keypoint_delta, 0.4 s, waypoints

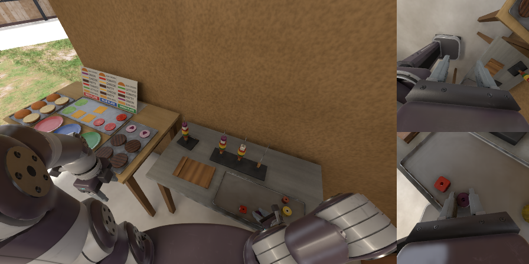R 306 878 247, -28 72 64, 91 -2 42, 30. L -308 525 227, 0 100 0, 10 0 99, 60. Base. Camera 908, 0 73 68, 100 0 0

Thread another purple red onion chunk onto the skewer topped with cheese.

R498448521504501502496501499 L500500500 B500500500
